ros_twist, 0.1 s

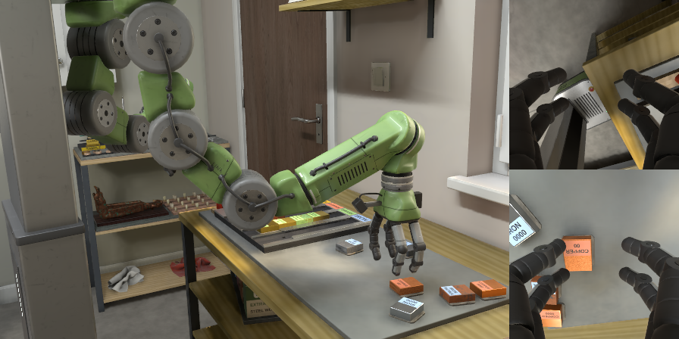R 486 -338 72, 0 1 -100, 24 97 1, 58, tips 19 -37 147, 18 37 147, -18 37 146, -18 -37 147. L 358 443 133, 0 0 -100, 84 -54 0, 58, tips 18 38 147, 18 -37 147, -18 -37 147, -18 36 147. Base. Camera -228 -1062 498, 47 85 -23, 87 -49 -4

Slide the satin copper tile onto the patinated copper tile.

right_twist: {linear: {x: 0.014, y: -0.067, z: -0.040}, angular: {x: 0.00, y: 0.00, z: 0.00}}
right_gripper: {position: 0.058}
right_thumb: {thumb_x: 0.000, thumb_y: 0.000, thumb_z: 0.000}
right_index: {index_x: 0.000, index_y: 0.000, index_z: 0.000}
right_middle: {middle_x: 0.000, middle_y: 0.000, middle_z: 0.000}
right_ring: {ring_x: 0.000, ring_y: 0.000, ring_z: 0.000}
left_twist: {linear: {x: 0.000, y: 0.000, z: 0.000}, angular: {x: 0.00, y: 0.00, z: 0.00}}
left_gripper: {position: 0.058}
left_thumb: {thumb_x: 0.000, thumb_y: 0.000, thumb_z: 0.000}
left_index: {index_x: 0.000, index_y: 0.000, index_z: 0.000}
left_middle: {middle_x: 0.000, middle_y: 0.000, middle_z: 0.000}
left_ring: {ring_x: 0.000, ring_y: 0.000, ring_z: 0.000}
cmd_vel: {linear: {x: 0.000, y: 0.000}, angular: {z: 0.00}}
